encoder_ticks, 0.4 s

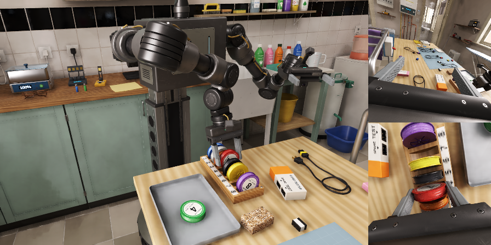R joints 97 11 -115 118 -69 -20 27, 467 -95 63, 27 2 -96, -21 -98 -8, 69. L joints 5 39 15 137 -49 -17 -109, 504 265 271, 81 -58 -7, -58 -81 2, 110. Torso joints 723. Base. Camera 984 -585 509, -78 48 -40, 54 84 -3
3148,2173,737,3385,1268,1818,2357,69,2107,2494,2216,3608,1485,1855,811,110,723,0,0,2048

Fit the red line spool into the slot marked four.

3123,2170,727,3368,1277,1796,2343,59,2108,2494,2215,3608,1485,1855,811,110,723,0,0,2048
